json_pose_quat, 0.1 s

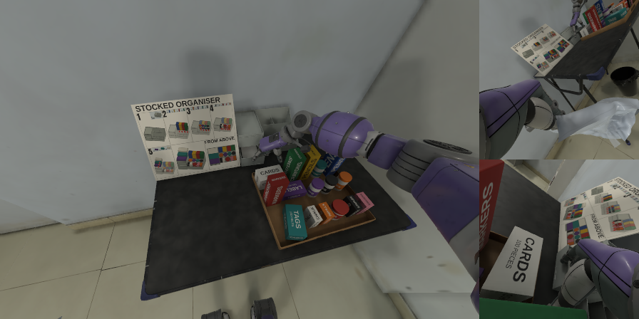R 562 -206 805, 8 -5 -100, 28 96 -3, 68, tips 15 -10 124, 18 103 125, 6 44 74, -10 40 66. L 148 433 804, 18 -10 -98, -85 49 -21, 0, tips 12 -43 125, 25 -47 125, 6 -53 127, -10 -43 56. Base. Head -11 50. Camera 158 -14 1319, 63 -12 -77, -18 -98 0
{"right": {"position": [0.562, -0.206, 0.805], "rotation": [0.042, 0.139, 0.989, -0.019], "gripper": 0.068, "thumb": [0.015, -0.010, 0.124], "index": [0.018, 0.103, 0.125], "middle": [0.006, 0.044, 0.074], "ring": [-0.010, 0.040, 0.066]}, "left": {"position": [0.148, 0.433, 0.804], "rotation": [0.054, -0.496, 0.862, -0.090], "gripper": 0.000, "thumb": [0.012, -0.043, 0.125], "index": [0.025, -0.047, 0.125], "middle": [0.006, -0.053, 0.127], "ring": [-0.010, -0.043, 0.056]}, "base": [0.000, 0.000, 0.000], "head": [-0.184, 0.872]}

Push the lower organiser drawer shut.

{"right": {"position": [0.570, -0.204, 0.804], "rotation": [0.073, 0.219, 0.973, -0.028], "index": [0.013, 0.104, 0.124], "middle": [0.006, 0.043, 0.075]}, "left": {"position": [0.149, 0.433, 0.805], "rotation": [0.053, -0.496, 0.862, -0.090], "thumb": [0.018, -0.076, 0.111], "index": [0.019, -0.034, 0.119], "middle": [0.004, -0.035, 0.117], "ring": [-0.010, -0.042, 0.056]}}
